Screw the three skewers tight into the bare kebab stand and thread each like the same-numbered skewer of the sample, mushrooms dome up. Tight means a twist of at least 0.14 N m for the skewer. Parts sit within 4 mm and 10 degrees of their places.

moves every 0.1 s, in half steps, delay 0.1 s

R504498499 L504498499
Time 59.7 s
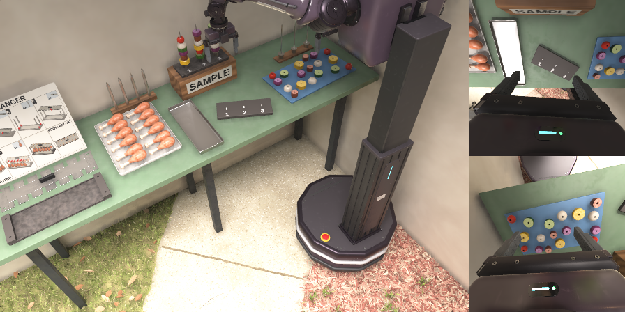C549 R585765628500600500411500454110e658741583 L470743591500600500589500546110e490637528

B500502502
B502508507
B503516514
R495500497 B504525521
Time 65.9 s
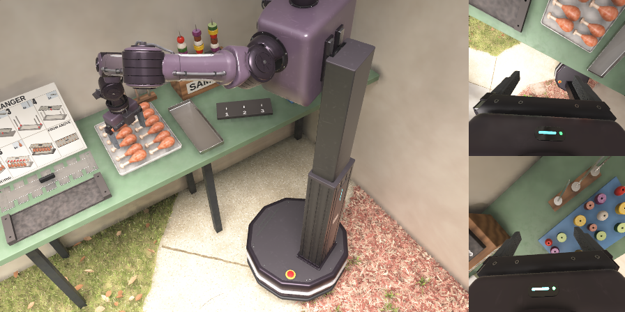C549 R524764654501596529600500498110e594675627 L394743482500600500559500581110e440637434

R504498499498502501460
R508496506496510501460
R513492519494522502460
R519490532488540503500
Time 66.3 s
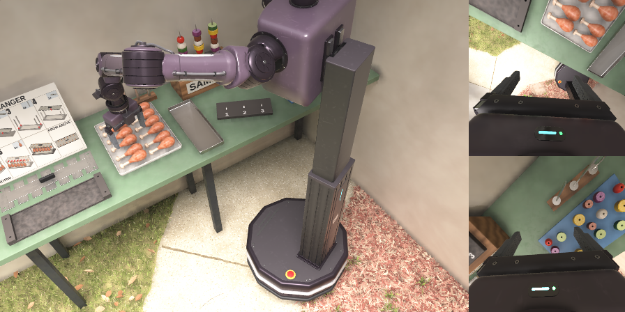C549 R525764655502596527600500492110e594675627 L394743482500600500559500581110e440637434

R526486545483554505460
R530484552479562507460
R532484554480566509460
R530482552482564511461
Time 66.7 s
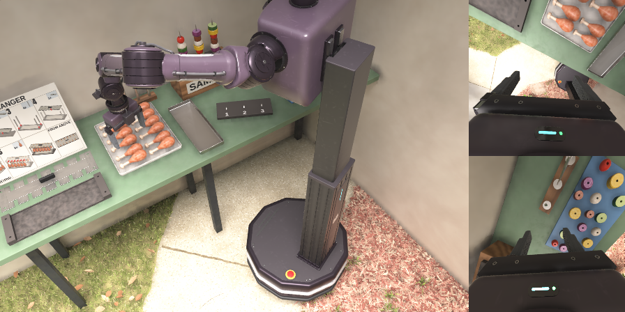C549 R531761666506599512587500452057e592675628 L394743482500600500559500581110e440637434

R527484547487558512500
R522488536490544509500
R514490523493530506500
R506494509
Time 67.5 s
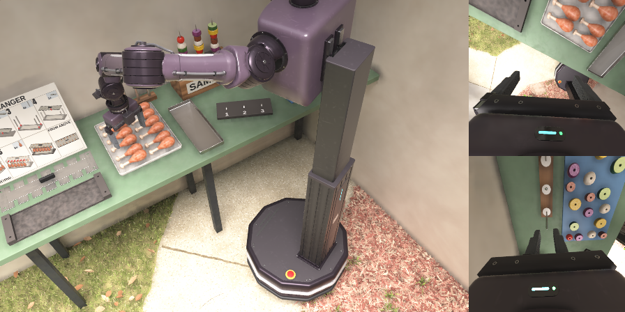C549 R536758676499600499559500419025e590675629 L394743482500600500559500581110e440637434

R503516497502500499500
R503536497
R502560499501500498500
R502576499
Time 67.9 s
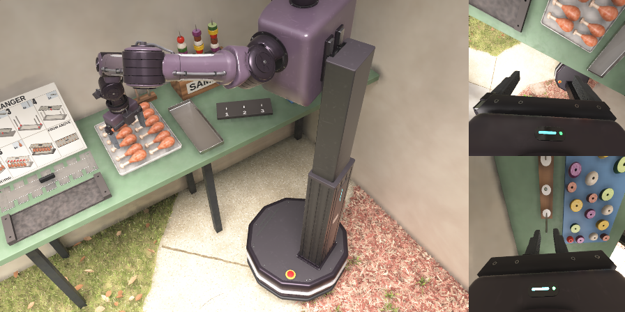C549 R537764676500600500559500419025e590676629 L394743482500600500559500581110e440637434

R501572498
R501552498
R503526497
hold
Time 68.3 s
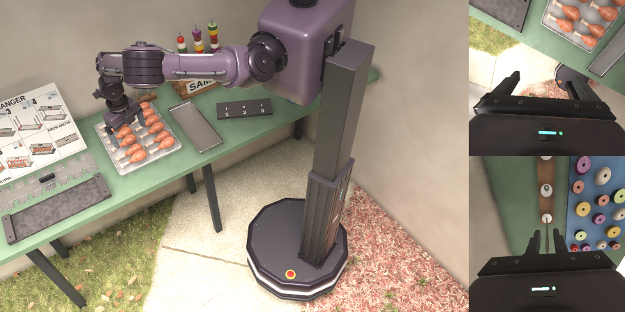C549 R537778676501600500559499419025e586681629 L394743482500600500559500581110e440637434

hold
hold
R499498498
hold
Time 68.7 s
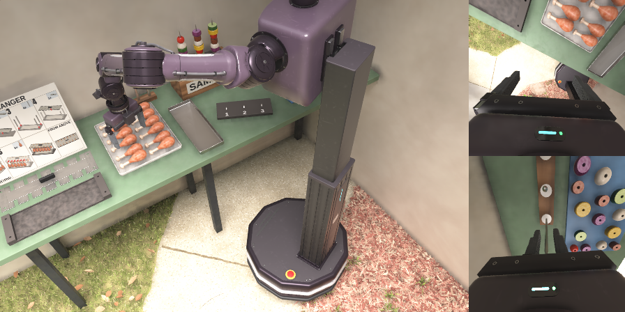C549 R537778676501600500559500419025e586681629 L394743482500600500559500581110e440637434

R499498498
R499498498
hold
hold
R501498498501500502474
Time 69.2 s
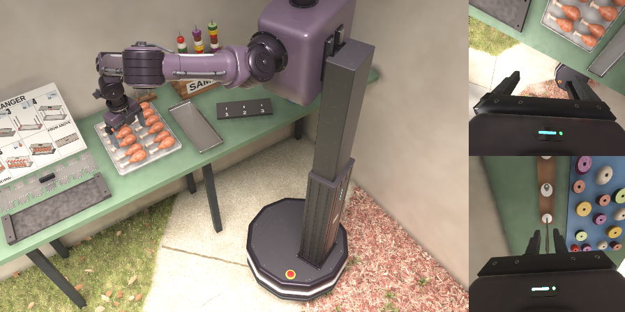C549 R536778676501600500559500419025e586682629 L394743482500600500559500581110e440637434

hold
hold
hold
hold
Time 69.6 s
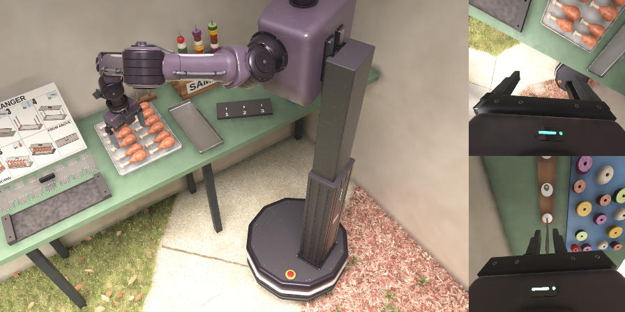C549 R536778677500600500559500419016e586681629 L394743482500600500559500581110e440637434

hold
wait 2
R501490498
R499478496500498500500
R496460493500488500500
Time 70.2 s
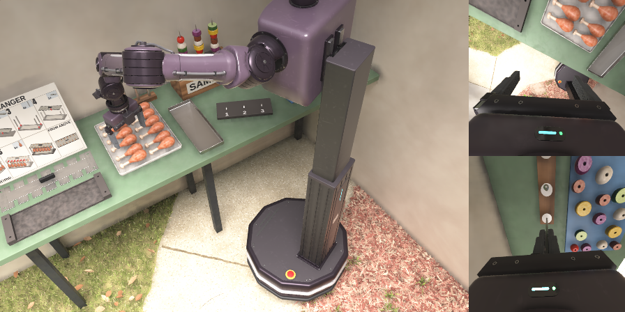C549 R536778676500600500559500419005e586681629 L394743482500600500559500581110e440637434

R492450486500476500500
R485448473500454500500
R475454461500434500500e501478504
R467466451500420500500
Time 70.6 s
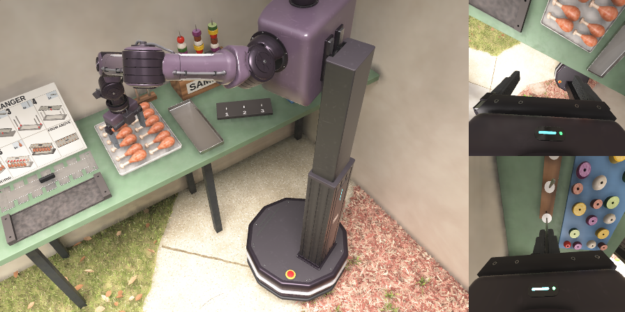C549 R534768674500600501574500433005e589678629 L394743482500600500559500581110e440637434

R460480442500412500500
R459492436500410500500
R456496435498410501500
R456498435498412501500
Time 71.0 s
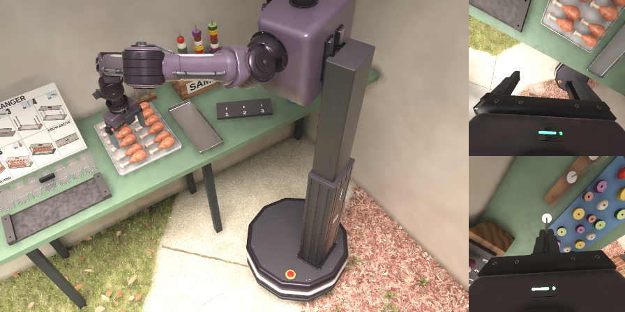C549 R526763662500600501600500492005e589675629 L394743482500600500559500581110e440637434

R454498433500412500500
R454498433500412500500
R456498433500410500500e465494509
R456498435500410500500e459480511
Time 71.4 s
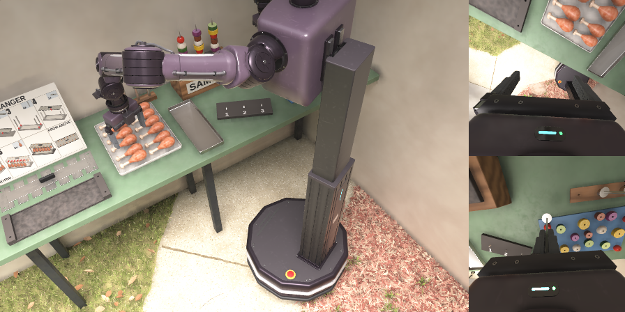C549 R515763647500600500582500557005e584677630 L394743482500600500559500581110e440637434

R455496437500412500500e451490509
R456498435498412501500e446488508
R458500432498410501500e444488506
R454498435500410500500e441482505
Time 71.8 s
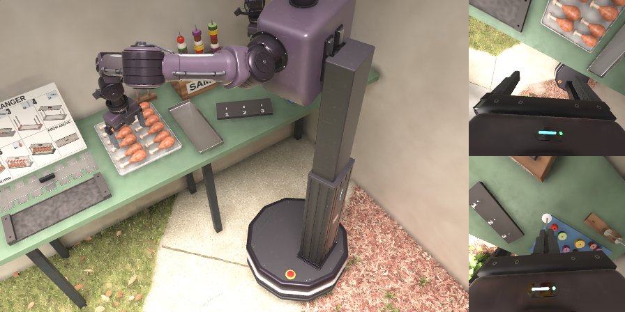C549 R505764633500600500526500596005e575673632 L394743482500600500559500581110e440637434

R456498435500412500500e436484502
R456498435500412500500e435492498
R458498434500410500500e433496495
R456498435498410501500
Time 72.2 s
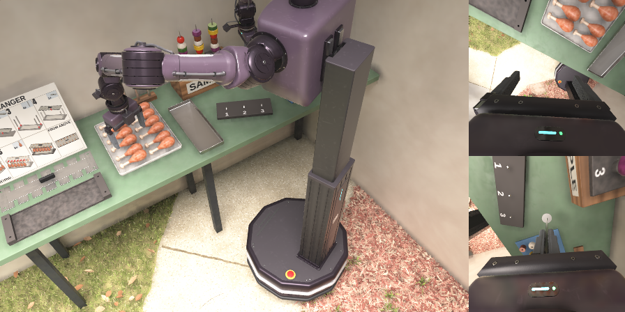C549 R495764618500600500459500591005e563670632 L394743482500600500559500581110e440637434

R457498437498412501500
R457498437500412500500
R456498435500410500500e422476479
R456500435498412501500e421470475
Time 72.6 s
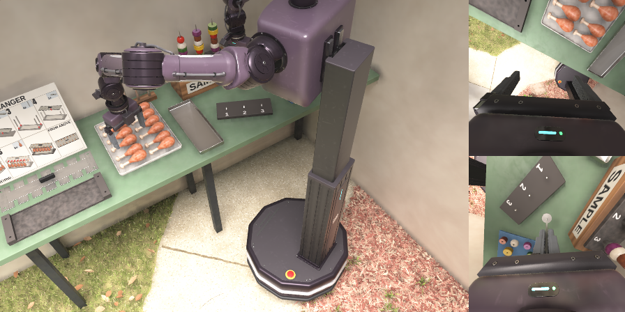C549 R484764604501600500410500543005e548669630 L394743482500600500559500581110e440637434

R457500439500416500500
R463508444500430500500
R469516450499448502500
R475526459499470502500
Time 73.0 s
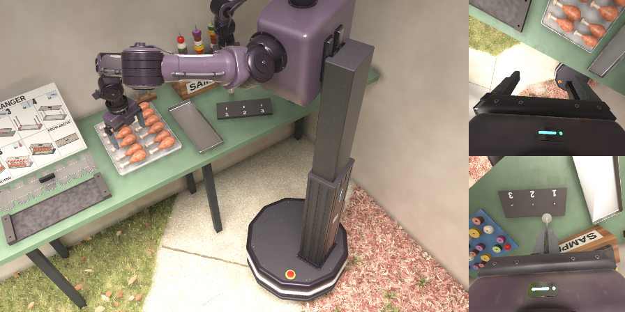C549 R474765590501600501402501482005e533665624 L394743482500600500559500581110e440637434

R482532470500488500500
R488526478
R495516487
R498506494
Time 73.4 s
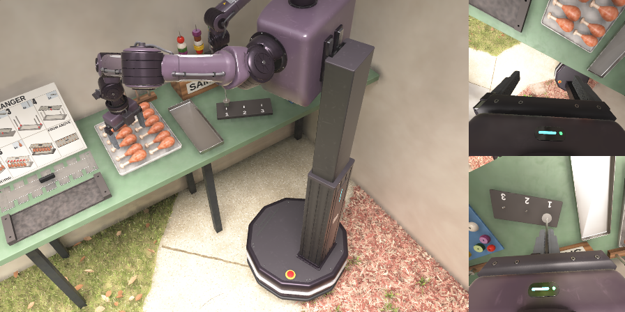C549 R469771583501600500405501468005e525669619 L394743482500600500559500581110e440637434

hold
hold
hold
hold
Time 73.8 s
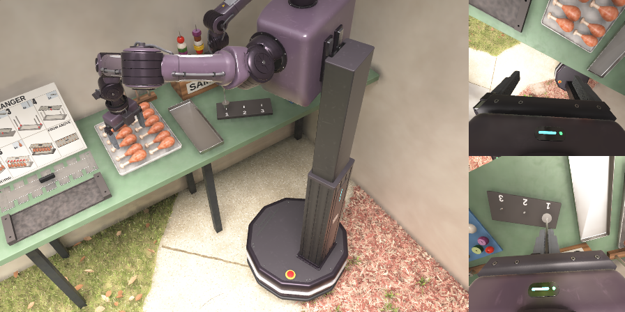C549 R469772582500600500405500468005e524670618 L394743482500600500559500580110e440637434

R504498501
R507498502
hold
hold
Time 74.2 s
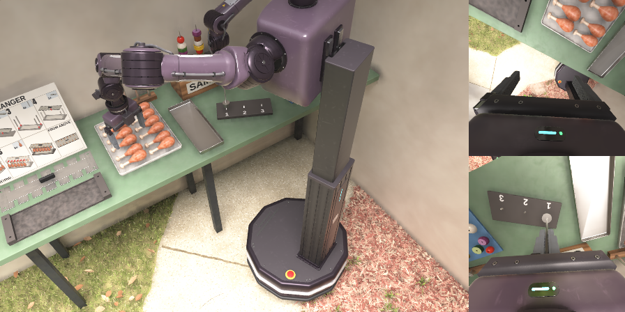C549 R469772582500600500405500469005e525670618 L394743482500600500559500581110e440637434

hold
R502500501
R501502502
R501504502
R501506502
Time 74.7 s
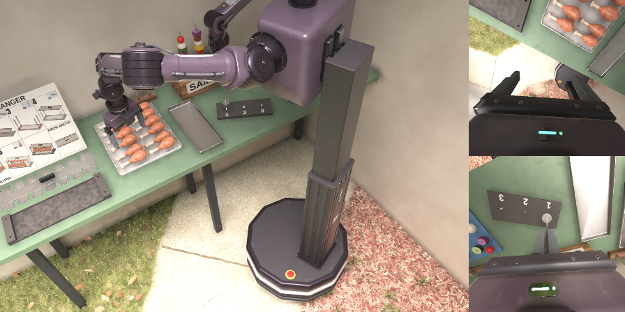C549 R469773583500600500405500469005e525670618 L394743482500600500559500581110e440637434

R502508501
R504510501
R504510501
R502508501
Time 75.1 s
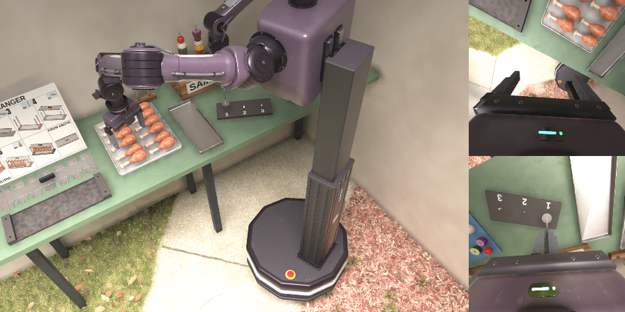C549 R469775583500600500405500469005e524671618 L394743482500600500559500581110e440637434

R502508501
R502498501
hold
hold
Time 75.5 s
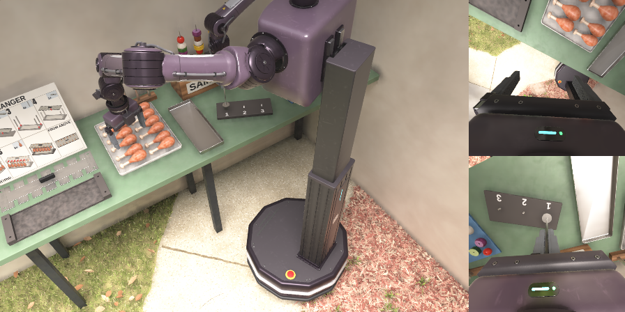C549 R469776582500600500405500468005e524671618 L394743482500600500559500581110e440637434

hold
hold
hold
R502498501500546500500
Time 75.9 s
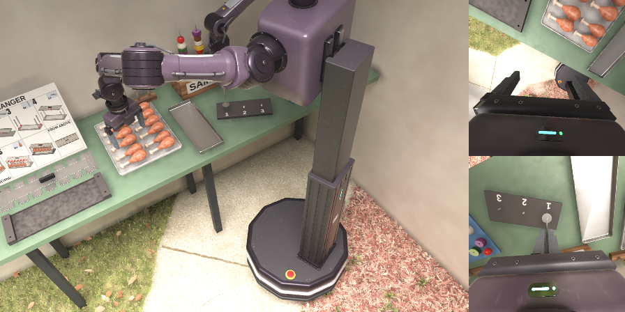C549 R469776582500600500405500468005e524671618 L394743482500600500559500581110e440637434

R502498501500592500500
R502498501502608499500
R501498502502608499500
R501498502500608500500
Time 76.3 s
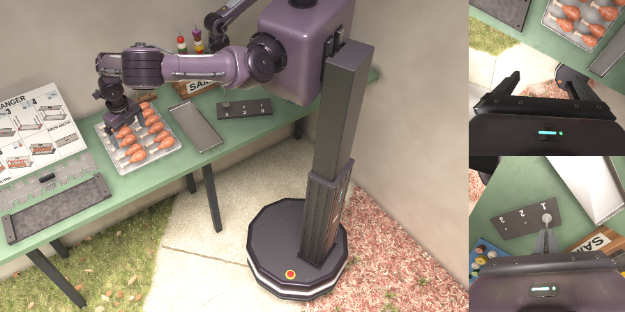C549 R469776582500600500403500523005e526676618 L394743482500600500559500581110e440637434

R501498502500608500500
R501498502500608500500e499508498
R501498502500608500500
R501498502500608500500e497506497
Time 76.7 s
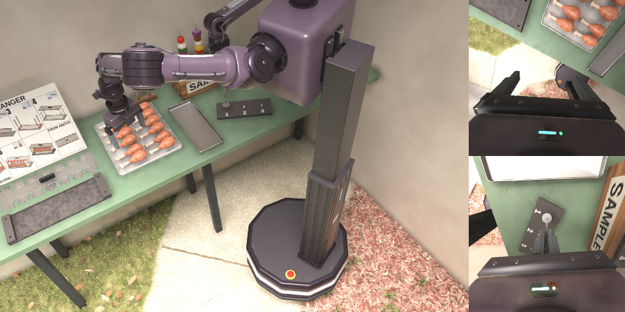C549 R469776582500600500452500588005e528680619 L394743482500600500559500581110e440637434

R501498504500608500500e495496497
R501498504502610499500e495498497
R501498504502608499500e495500497
R501498504500608500500e495498497
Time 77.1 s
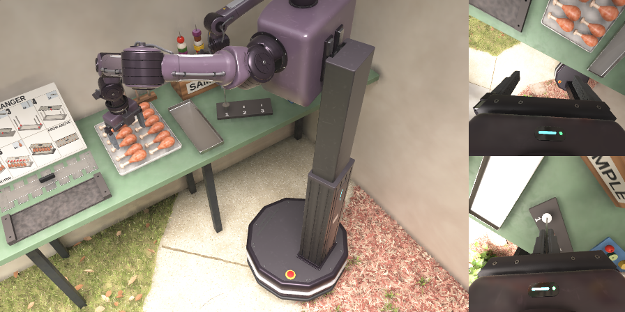C549 R469776582500600500533500595005e528681619 L394743482500600500559500581110e440637434

R501498504502608499500e493496496
R501498504502610499500
R501498504502608499500e495498497
R502498506502608499500
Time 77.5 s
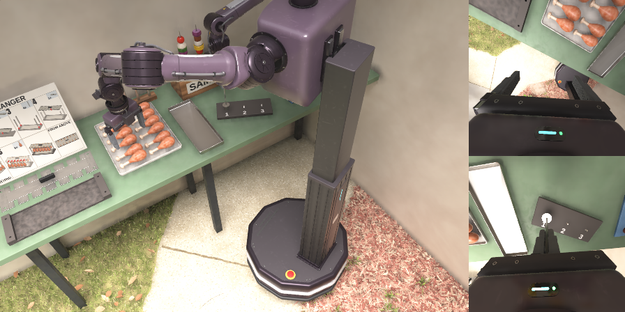C549 R469776582500600500592500539005e528682619 L394743482500600500559500581110e440637434

R502498506502608499500e493494498
R502498506502608499500e493494498
R502498506502608499500e493496496
R502498506502610499500e495502495
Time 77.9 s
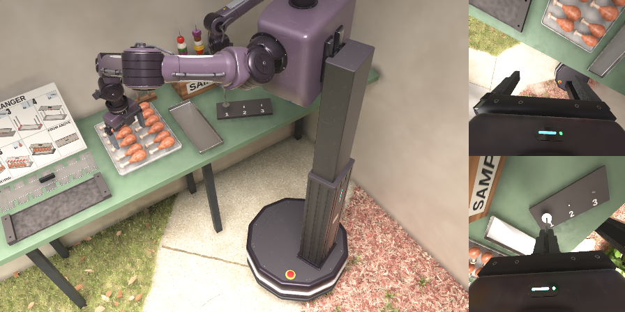C549 R469776582500600500591500459005e528681619 L394743482500600500559500581110e440637434

R503498505502610499500e493498496
R503498505502608499500e493500496
R503498503502608499500e493498496
R503498503500608500500e495498497
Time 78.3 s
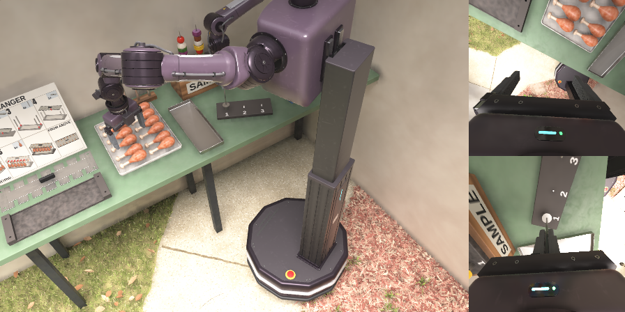C549 R469776582500600500530500405005e528681619 L394743482500600500559500581110e440637434

R503498503500600500500
R503498503500562500500
R503498503500522500500
hold
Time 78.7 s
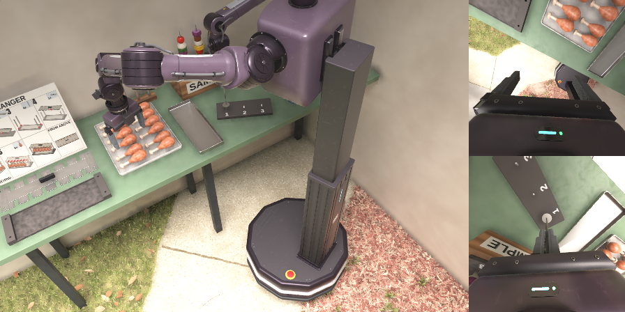C549 R469776582500600500464500407005e528682619 L394743482500600500559500581110e440637434

hold
R503498503500498500510
R503498503500498500509
hold
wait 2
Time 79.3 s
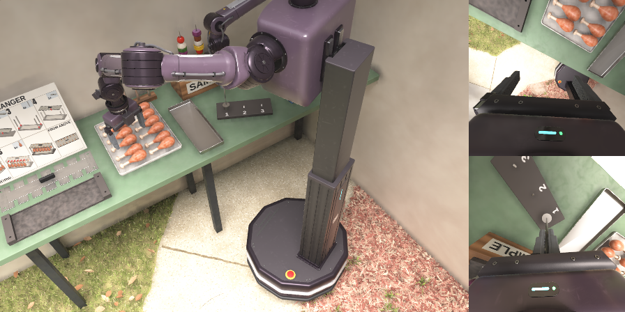C549 R469776583500600500462500408007e529682619 L394743482500600500559500581110e440637434

hold
R504498499500492500500
R504498499500454500500
R504498499500412500500e484478496
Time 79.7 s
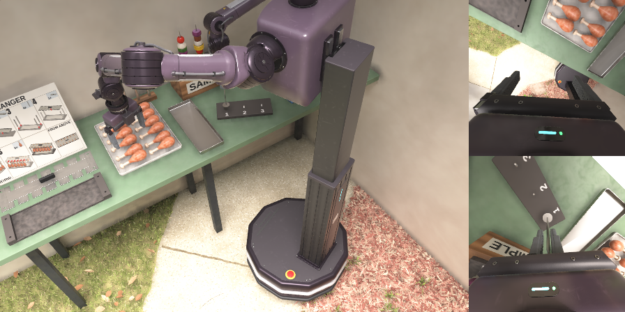C549 R469776583500600500464500407014e528682619 L394743482500600500559500580110e440637434

R502498499500394500500
R502498499500392500500
R504500499500392500500e486474495
R504500501500392500500
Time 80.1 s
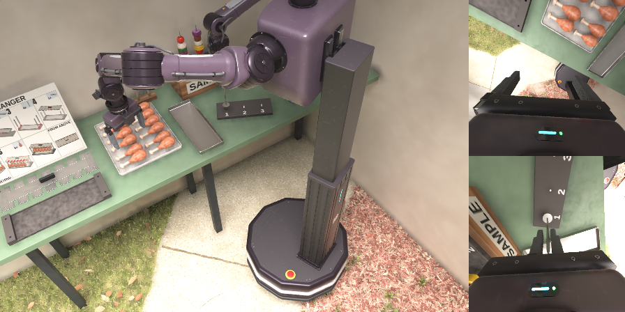C549 R469776583501600500537500407014e526677618 L394743482500600500559500581110e440637434

R502498501500392500500
R502498499500392500500e483470490
R504498499498392501500
R504498501498392501500
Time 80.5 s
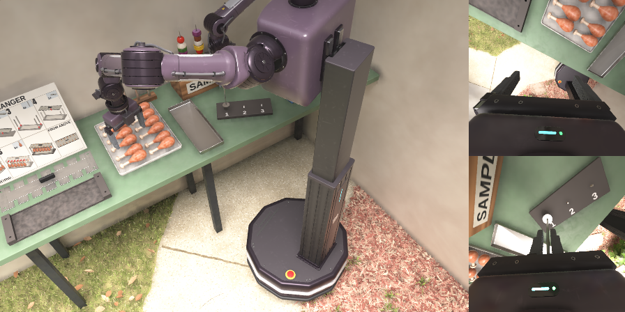C549 R469776583501600501594500465014e524671617 L394743482500600500559500580110e440637434

R504498501500392500500e481470490
R502498501500392500500
R502498501500392500500
R504498499500392500500
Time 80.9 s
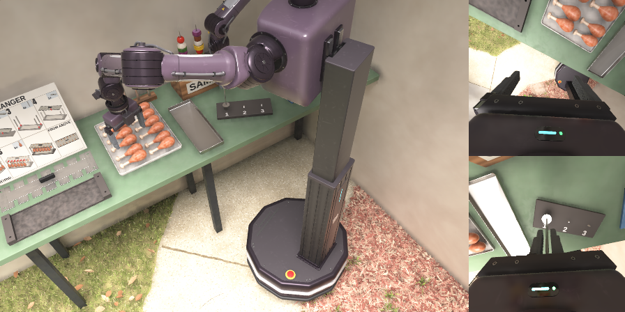C549 R469776583501600500589499546014e521664616 L394743482500600500559500581110e440637434

R504498499500392500500
R502498499498392501500e489484488
R502498501498392501500e497496497
R504500501500392500500e498502499
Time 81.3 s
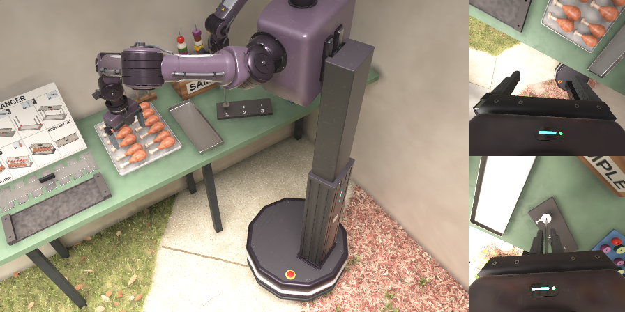C549 R469776583501600500526500597014e518659613 L394743482500600500559500581110e440637434

R504500501500392500500e498500499
R502500501500392500500e498502499
R502498499500392500500e495498495
R502498499500392500500e495500495
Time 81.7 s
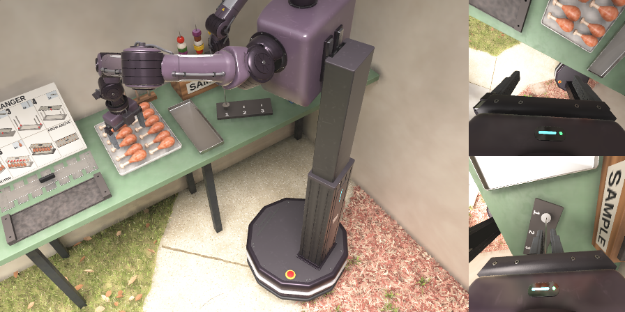C549 R469776583500600501446500584014e518659613 L394743482500600500559500580110e440637434

R504498499498392501500e500504500
R504498501498394501500e497500497
R502498501500392500500
R502500501500398500500
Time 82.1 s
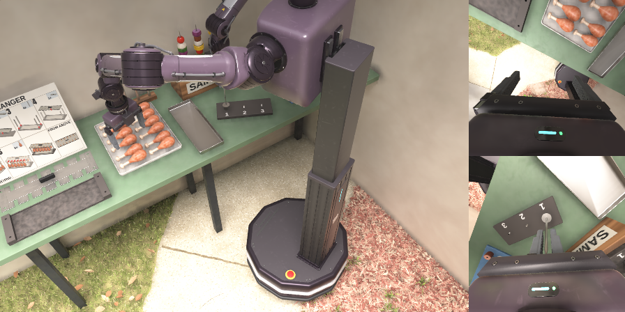C549 R469776583500600500401500517014e518658613 L394743482500600500559500581110e440637434

R504500499500438500500
R504498499500480500500
hold
R502498501500500500486
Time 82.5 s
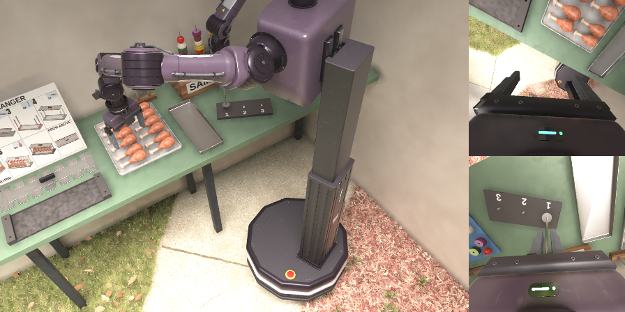C549 R469776583500600500405500468014e516654610 L394743482500600500559500581110e440637434

hold
hold
hold
hold
